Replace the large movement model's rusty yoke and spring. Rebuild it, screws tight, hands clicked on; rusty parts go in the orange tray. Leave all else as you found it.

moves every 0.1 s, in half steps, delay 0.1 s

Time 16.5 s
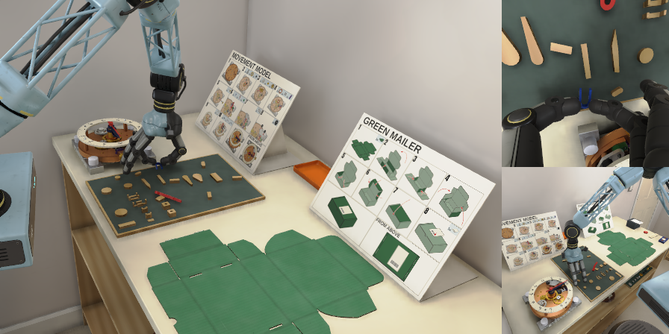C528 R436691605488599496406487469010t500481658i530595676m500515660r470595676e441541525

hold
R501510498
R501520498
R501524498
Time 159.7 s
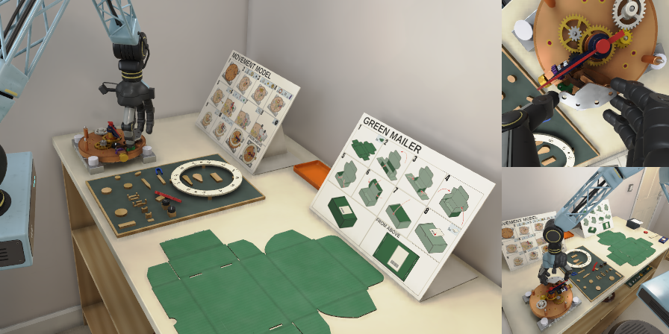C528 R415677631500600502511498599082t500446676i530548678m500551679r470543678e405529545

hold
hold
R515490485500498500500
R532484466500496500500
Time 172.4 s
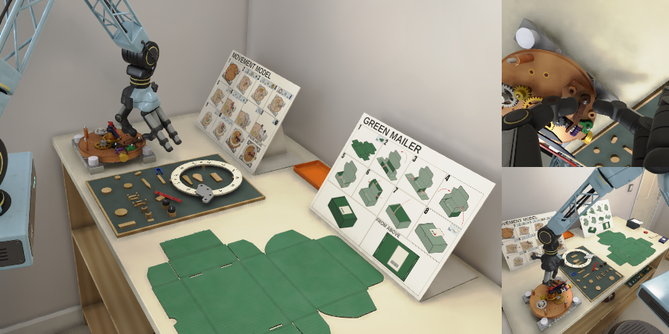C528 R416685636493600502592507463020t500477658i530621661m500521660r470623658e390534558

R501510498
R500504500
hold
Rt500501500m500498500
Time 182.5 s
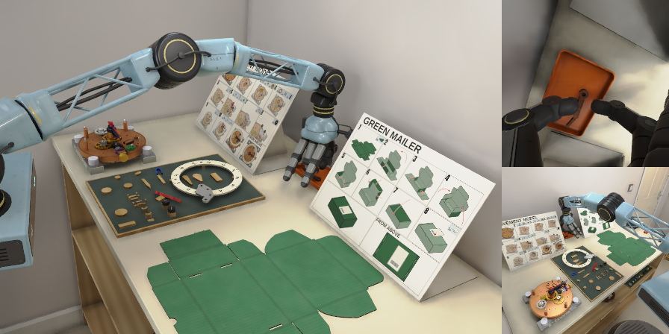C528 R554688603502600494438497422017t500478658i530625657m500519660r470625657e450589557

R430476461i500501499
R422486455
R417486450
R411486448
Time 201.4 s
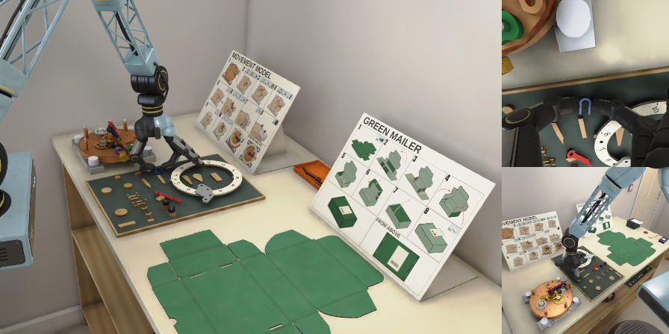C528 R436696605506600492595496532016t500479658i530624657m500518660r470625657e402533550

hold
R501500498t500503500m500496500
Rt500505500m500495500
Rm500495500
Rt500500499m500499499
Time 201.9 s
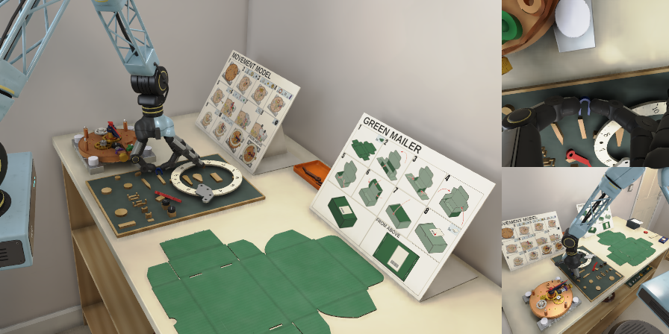C528 R436696605506600493595496532011t500481659i530624657m500516661r470625657e402532550

Rt500501498i500498502m500495497r500499501
Rt500502498i500494505m500494496r500496503
R500494500i500493506r500494505
R498484499i500492506m500495498
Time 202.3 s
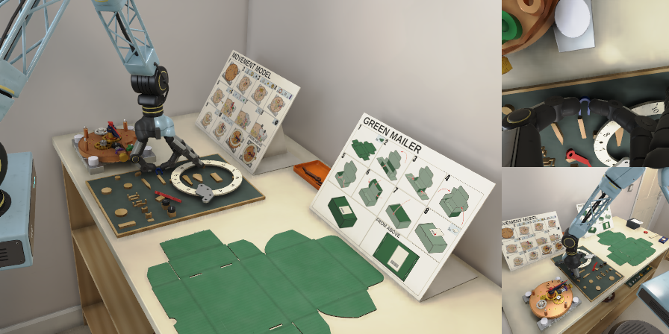C528 R436696605506600493595496532011t500481658i530620661m500515660r470621660e402532550

R500474500t500503499i500492506r500493506
R500466500t500504498i500492506m500494497r500492506
R500472500499500502500t500505498i500492505m500493497
R500484500t500505497i500492505m500492496
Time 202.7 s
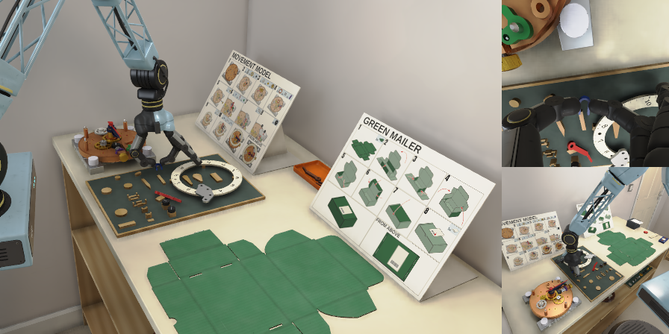C528 R436690605506600493595497532010t500481658i530611668m500515660r470612667e401529547

Rt500506497i500493504m500491496r500495503
R500500500i500492505r500493504
Ri500492505m500490495r500492505
R498496499i500492504r500492505
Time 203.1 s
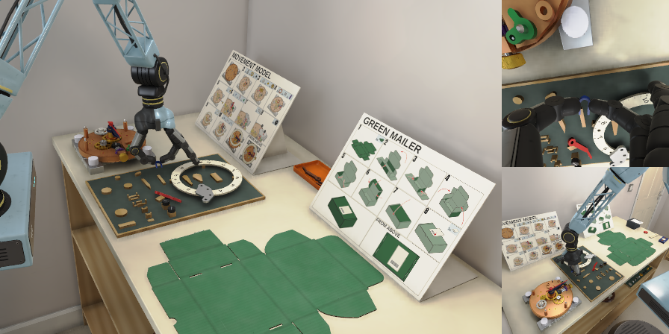C528 R436689605506600492595497532010t500481658i530602673m500515660r470606671e401529546

R497476501r500492504
R495454507500506500500
R481444524500526500500t500507496i500498501
R465452546500546500500r500496502
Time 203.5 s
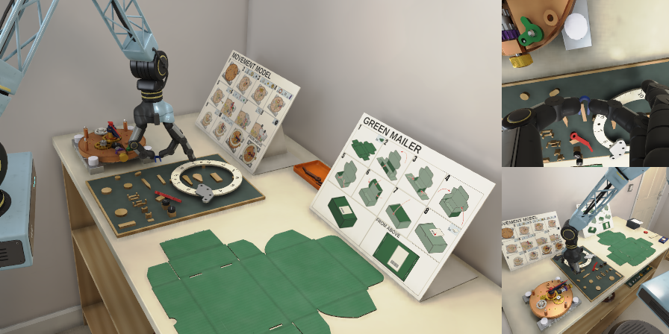C528 R434682607505600492597497526010t500481658i530596676m500515660r470598675e398526543

R450472563500560500500
R447490571500568500500
R444500574502572501500e467524545
R444500574502572501500
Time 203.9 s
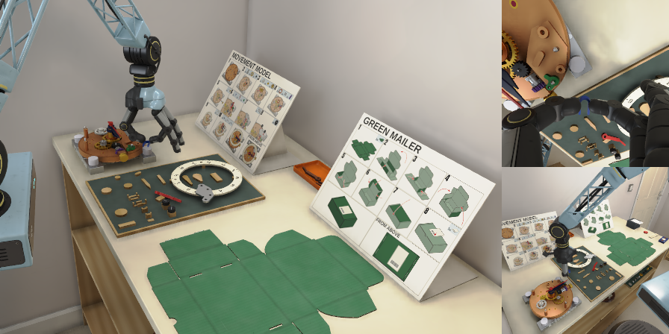C528 R424678620501600491598497480010t500481658i530595676m500515660r470595676e390528551

R445500572503572499500
R445502565501568498500
R454516545500548500500
R466526522502524501500
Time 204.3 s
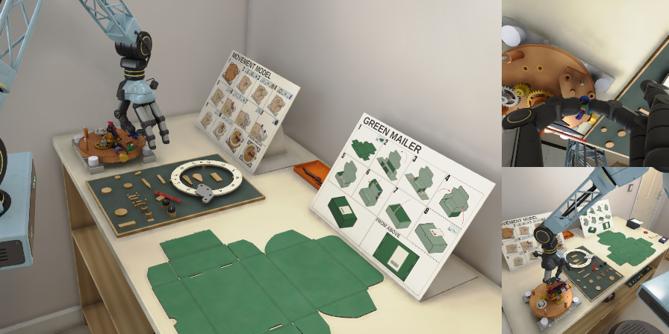C528 R412679633498600491579496439010t500481658i530595676m500515660r470595677e382533559

R483520504502508501500
R492508499
hold
hold
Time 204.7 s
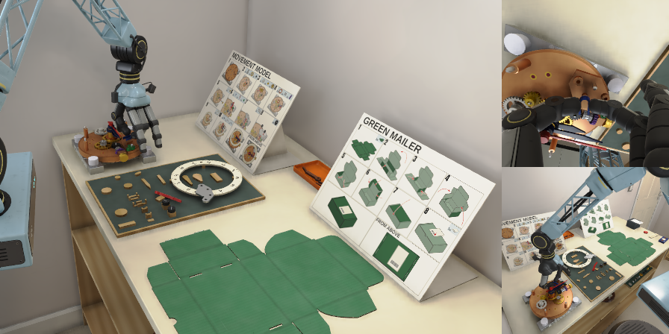C528 R410682634497600492577497436010t500481658i530595676m500515660r470595677e381534560

hold
hold
R500506500503498499500
R500512500503496499500
R500514500503496499500
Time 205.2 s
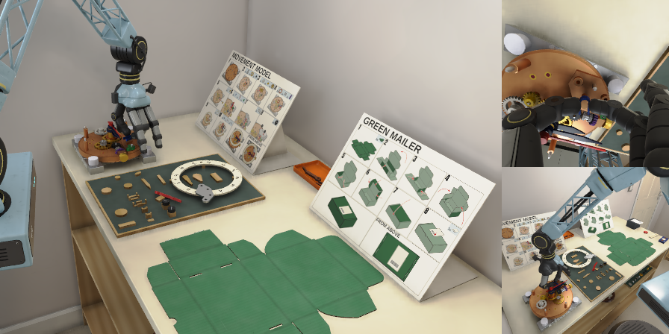C528 R410683634498600493578497438010t500481658i530595676m500515660r470595677e382535560

R500512500
R501510498
R501508498
R498506499
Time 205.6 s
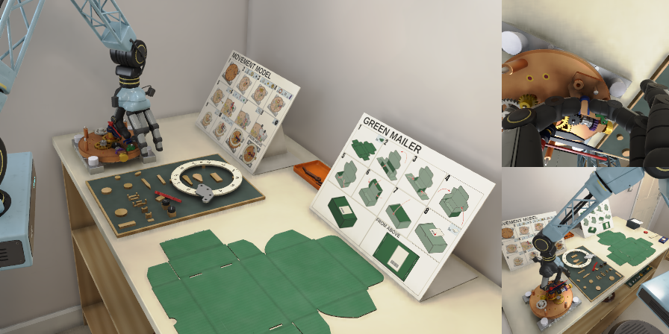C528 R410686634498600493579498438010t500481658i530595676m500515660r470595677e382535561

R496502498
hold
R499500497
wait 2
Rt500503498m500495498
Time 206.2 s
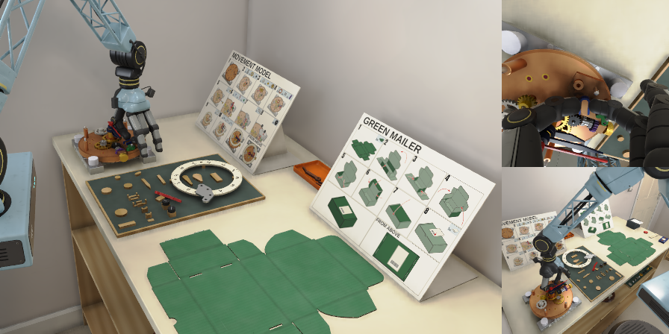C528 R410686634498600494579498438010t500481658i530595676m500515660r470595677e382535561

Rt500500499m500499500
Rt500499500m500501500
hold
Rt500498500m500502500
Rm500502500
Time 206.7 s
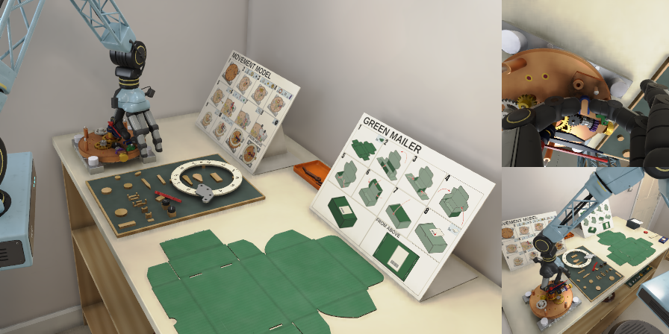C528 R410686634498600494579498438011t500481658i530595676m500516660r470595677e382535561

Rt500497500m500502500
hold
R500494500
R500484500m500501500
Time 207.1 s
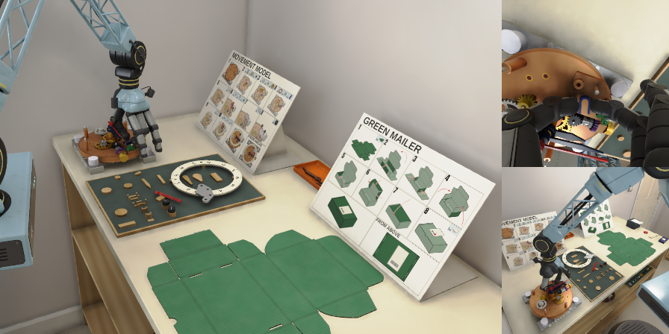C528 R410686634498600494579498438016t500478658i530595676m500517660r470595677e382535561

R500474500i500504498m500501500r500504498
R501468498t500501500i500516491r500516491
R501474498i500517491r500520488
Ri500516490r500520487
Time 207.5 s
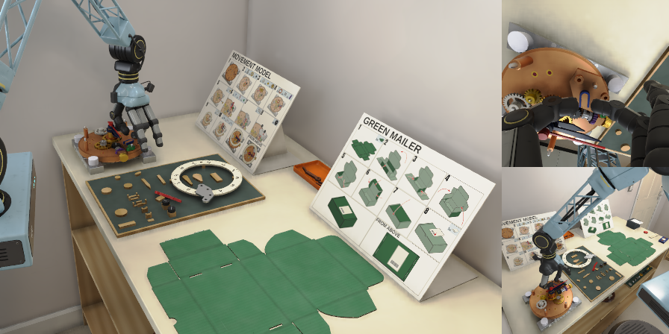C528 R410680633498600494579498438016t500478658i530607670m500518660r470607670e381533558

Rt500501500i500516489r500515489
Ri500512490r500511492
Ri500509492r500507494
R501498498i500505496
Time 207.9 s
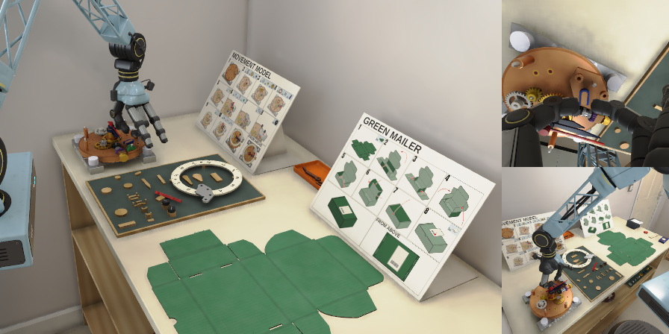C528 R410680633498600494579498438016t500479658i530622659m500518660r470623658e381533558

R507492484499506497500
R517486462497514492500
R530486432495526487500r500501499
R541494411492534483500
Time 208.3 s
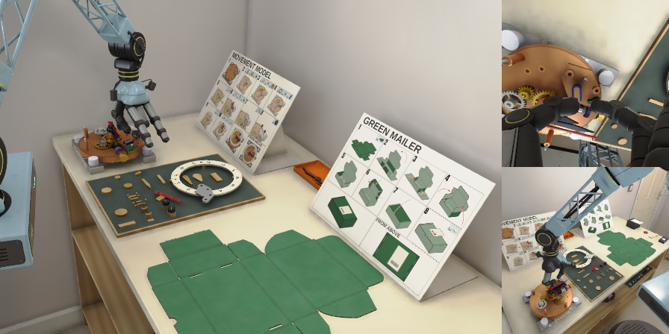C528 R414678624503600491570492429016t500479658i530625657m500518660r470624657e378529555

R549498399490538483500
R549500397488538482500
R549498397488538482500
R549500397486538483500
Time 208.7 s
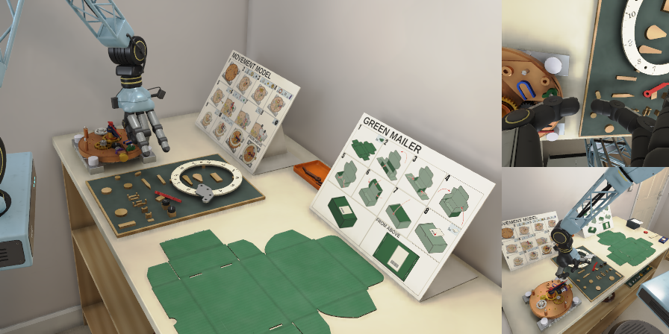C528 R423678606510598484550481416016t500479658i530625657m500518660r470624657e373525551

R549500397484538482500
R549502397483538484500
R549500399482538486500
R550504400481538488500
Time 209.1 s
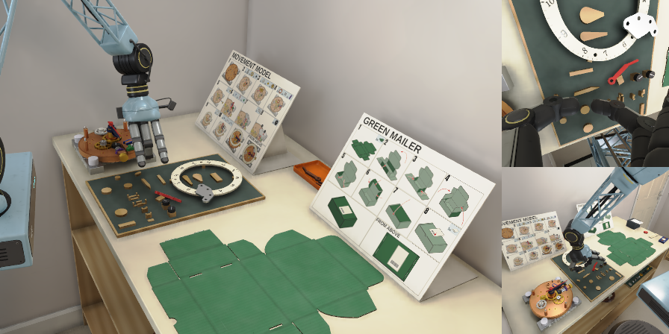C528 R433678585514595471524468408016t500479658i530625657m500518660r470624657e371525551

R544518414483534488500e510522526
R534536432484526491500
R521544461491514496500
R510544482495506498500
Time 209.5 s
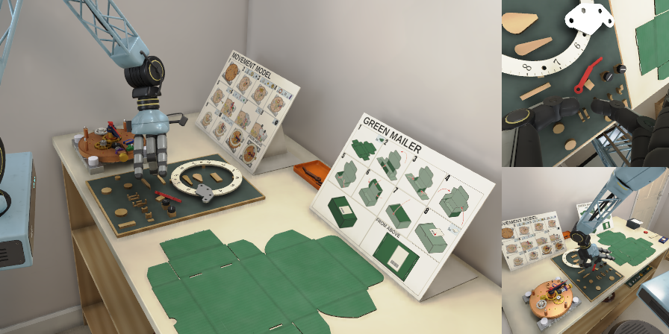C528 R441684571513591460504459409016t500479658i530625657m500518660r470624657e373530557

R502528496
hold
hold
hold
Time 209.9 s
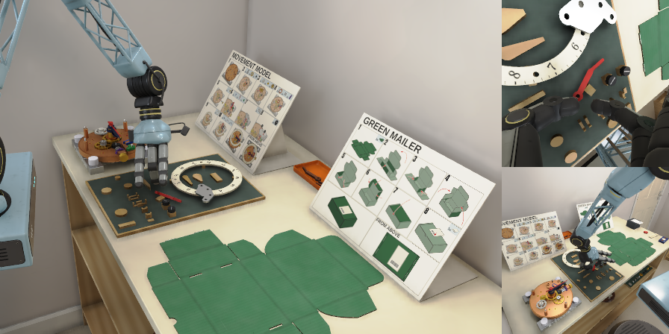C528 R441688571513590459504458409016t500479658i530625657m500518660r470624657e374533560

R500510500509504508500
R500522500514510517500
R503528497516512518500
R502528501513510515500
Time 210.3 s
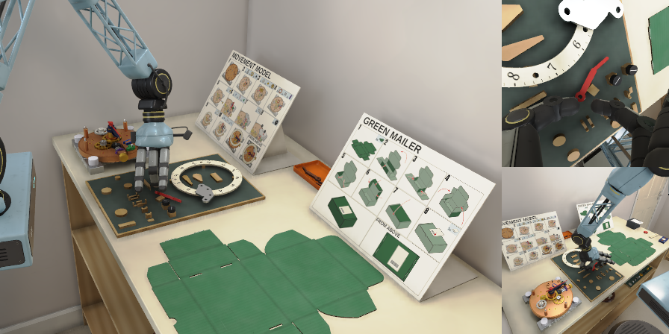C528 R441691571504594465502465406016t500479658i530625657m500518660r470624657e382532558

R499524502
R500518500
R500510500
R500506500
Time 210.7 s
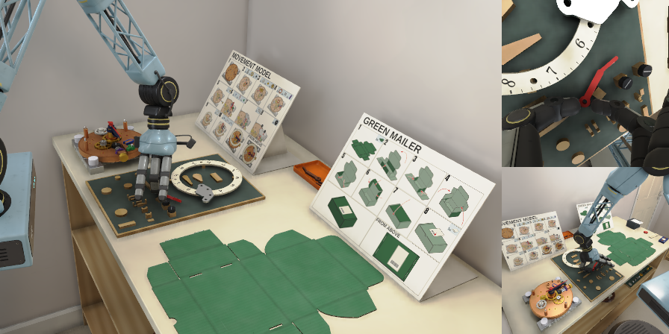C528 R440695571500595468501468405014t500481657i530625657m500518660r470624657e386533557

Rt500498501
Rt500500501m500498500
Rt500504501m500495500
hold
Rt500504501m500498500
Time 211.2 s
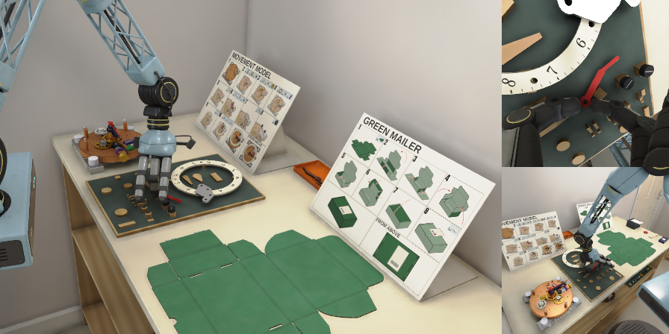C528 R440695571500595469501469405011t500482657i530625657m500517661r470624657e386533557

Rt500501499i500499501m500494497r500498502
Ri500497502m500494496r500497503
Ri500496503m500493496r500496503
R503502499495502507500m500494497r500495504
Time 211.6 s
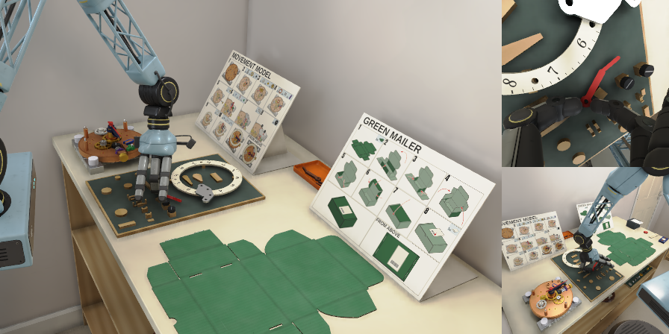C528 R440695571500595469501469405011t500483657i530622659m500517661r470623658e386533557

R504500502491504511500i500496504r500495504
R504500502490504513500
R504502502492502509500t500502500i500496503m500496498
R505502502492502509500i500499501m500496499r500498502
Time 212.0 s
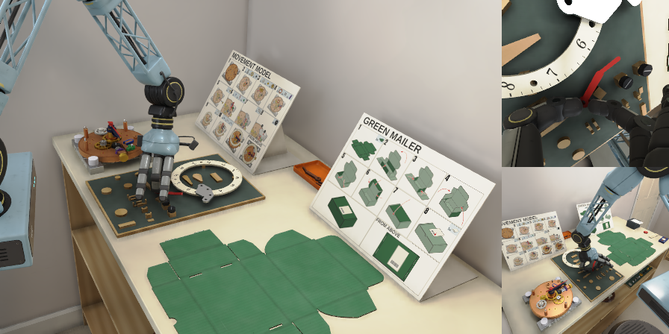C528 R441694572493593464502464407006t500484656i530619662m500513659r470618662e390536559

R505502502492504509500m500497499
R504502502492504508500t500501500i500499500m500497499
R504502502493502506500i500501499m500497499
R504502502494502504500t500500501
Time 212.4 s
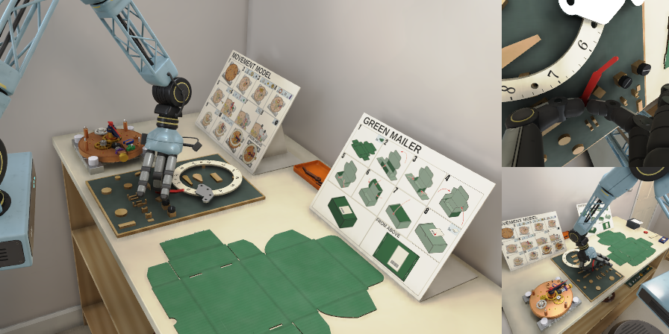C528 R441694572488591461503461408002t500487656i530617664m500512658r470616664e392538561

R504502502494502504500t500500501i500499500m500497499
R503496499i500498501
R503488499t500500501
R500476500m500497500
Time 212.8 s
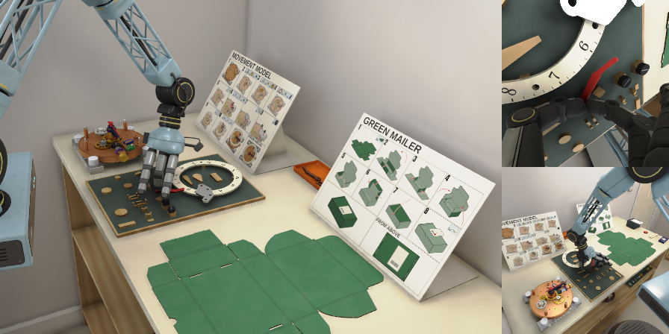C528 R441693572486590458503458409000t500487656i530616664m500510658r470616664e393538561

R500470500t500501500i500499501m500497499r500499500
R500478500t500500501i500509493m500502502r500509493
Rt500503502m500499502
Ri500507494m500498502
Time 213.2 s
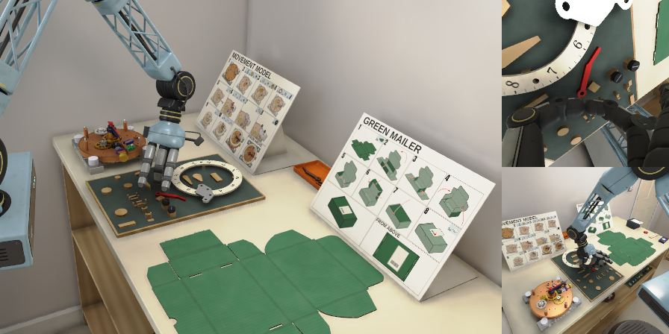C528 R441689572486590458503458409000t500487657i530620661m500509659r470620661e392536559

Rt500501500m500499500
Rt500506496i500496503m500489494r500498501
Rt500509494i500493506m500486491r500492506
Rt500505497i500492506m500492496r500489509
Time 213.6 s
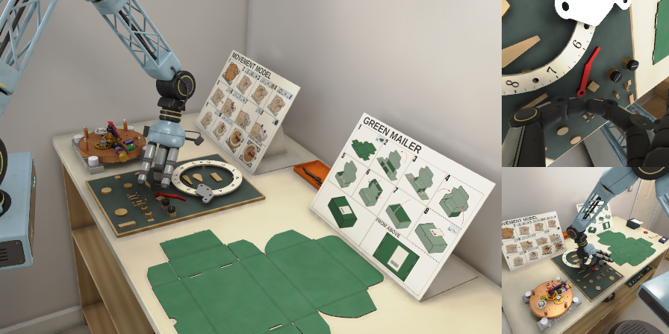C528 R441689572486590458503458409000t500489657i530623658m500508659r470621660e392536559

Rt500501499i500492506m500498499r500490508
Rt500500499i500493505m500499500r500499501
R501494498505508498500t500498500i500498502m500501500r500502498
R500486496511520494500t500494500i500505496m500506500r500507495
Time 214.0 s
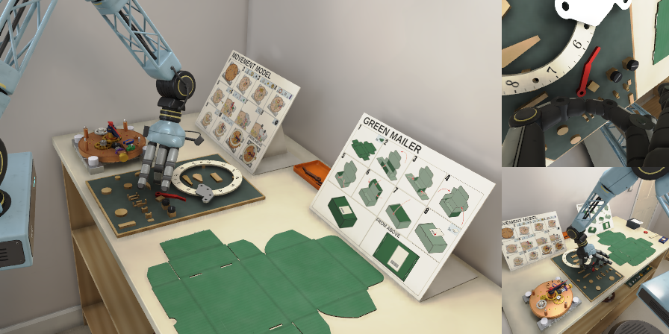C528 R441689572486590458503458409000t500489657i530613665m500508660r470610669e392536559

R499484493521536487500t500490501i500510492m500511500r500507494
R500490491528548482500t500491500i500510492r500510492
R500496491529552478500r500509493
R500498491526552476500r500507494
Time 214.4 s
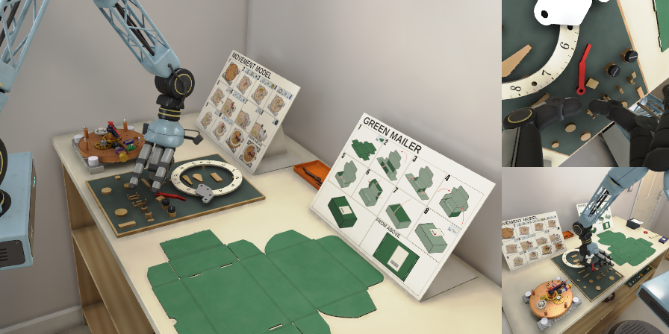C528 R441687571486596476475473407014t500480658i530623658m500518660r470619662e390527549

R499506493520542480500t500499500i500501499
R497518497513528486500t500501500m500499500r500502498
R499518497505514493500m500499500
hold
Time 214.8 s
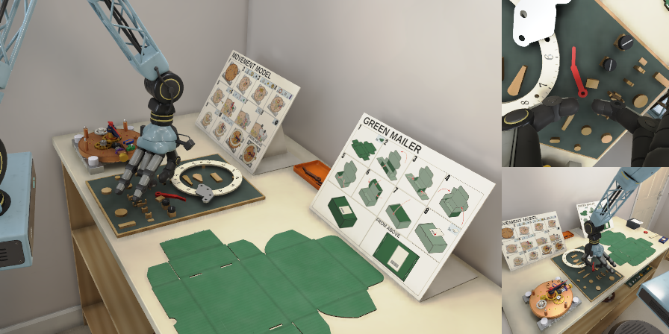C528 R441689571494599490449488415017t500479657i530624657m500519660r470622660e388525546

R500500500501500498500
Rr500503497
hold
R500504500
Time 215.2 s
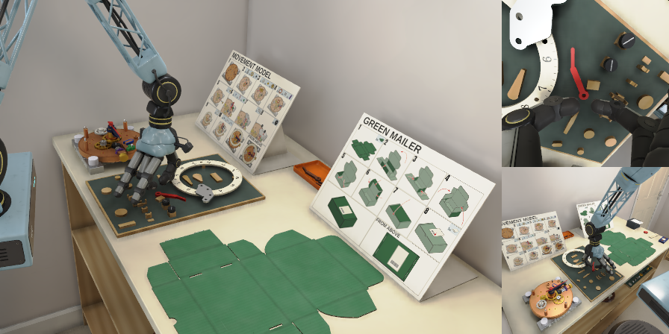C528 R441689571494599491448489415015t500480657i530624657m500518660r470623659e388524546

R500514500
R500524500503498499500
R500528500
R501524498
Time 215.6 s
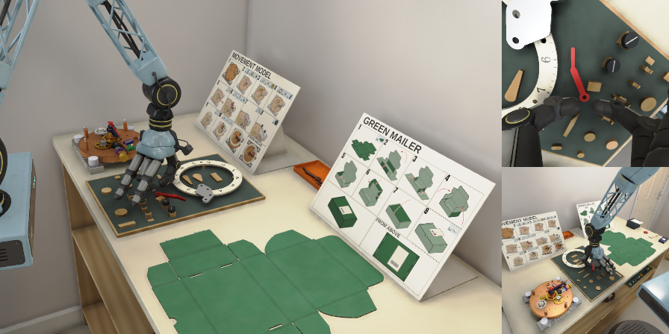C528 R441693571495600492449490415015t500480657i530624657m500518660r470622659e390526548

R501518498
R500512500
hold
hold
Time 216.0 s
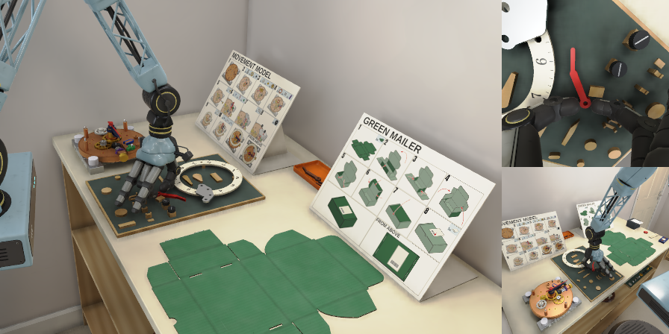C528 R441696571495600492449490415015t500480657i530624657m500518660r470622659e391528549

Rm500499500r500503498
Rt500504500m500496500
Rm500495500
Rt500504500m500495500
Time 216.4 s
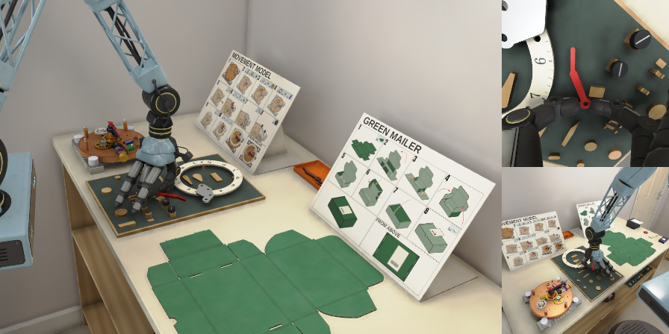C528 R441696571495600492449491415011t500482658i530624657m500516660r470624657e391528549

Rt500500499m500498499
Rt500502498i500497503m500495497r500497503
Rt500503498i500496504m500494497r500495504
R500498500498500505500i500495505r500494505
R502494501495500511500i500494505r500495504
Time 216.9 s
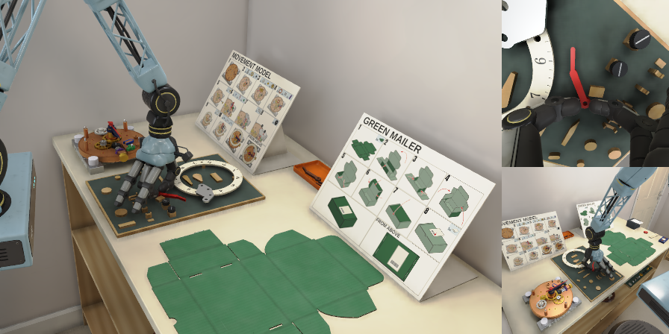C528 R441696571495600492449490415011t500482657i530622659m500515660r470621660e392528549

R504494502494500515500t500504498i500497502m500494497r500496504
R504494500494500513500t500505498m500493496r500495504
R502494501495500511500i500497502m500492496
R502492501496500509500i500495504m500491496r500499501
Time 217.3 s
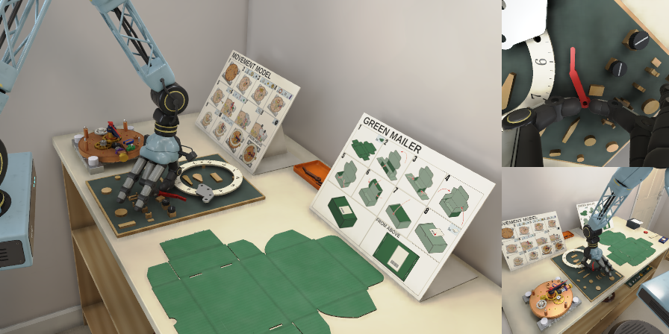C528 R441695571486598488450482415010t500482658i530618663m500515660r470616665e395530550

R502494501496500509500t500506497i500494504m500490495r500498501
R502496501497500507500t500507497i500495504
R502498501497500507500t500508496i500496502m500489494r500499500
R500498500498500505500i500497502m500488494r500497502
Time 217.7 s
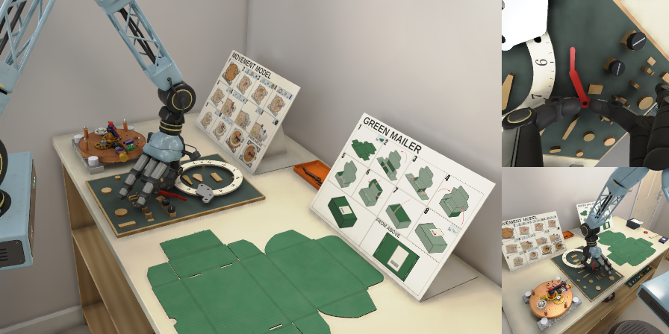C528 R441694571481597485451477416010t500482658i530612667m500515660r470613666e397531551

R501492498t500508495i500497502m500487493r500496503
R500484500
R500474500t500509495i500497502m500486492r500495503
R500470500
